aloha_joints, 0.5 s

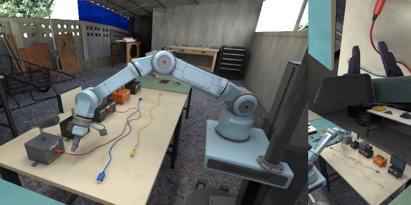R joints -17 63 22 62 -3 47 -22, 671 394 77, 8 50 -86, 48 -78 -41, 34. Torso joints 531. Base. Camera 242 806 508, 26 -88 -40, -95 -30 5
[-0.290, 1.092, 0.383, 1.083, -0.052, 0.816, -0.379, 0.47, 0.531, 0.000, 0.000, 0.000]

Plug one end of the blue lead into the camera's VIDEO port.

[-0.301, 1.056, 0.432, 1.169, -0.187, 0.881, -0.640, 0.47, 0.531, 0.000, 0.000, 0.000]
